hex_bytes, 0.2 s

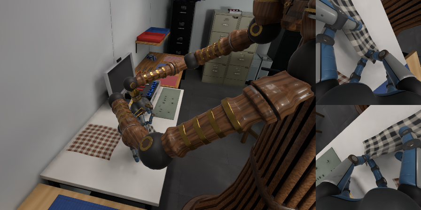R -18 737 969, 38 92 0, -92 38 0, 0, tips 0 -9 180, 116 0 177, 0 11 180, -116 0 176. L -61 736 776, 37 93 -1, 93 -37 0, 0, tips 0 8 179, 115 0 177, 0 -11 179, -115 0 177. Base. Camera 1640, 3 53 85, 100 -6 0

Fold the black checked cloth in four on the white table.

7D2907848800800800FFF80080080080080080080080080080080080082F6FD844800800800FFF800800800800800800800800800800800800800800800
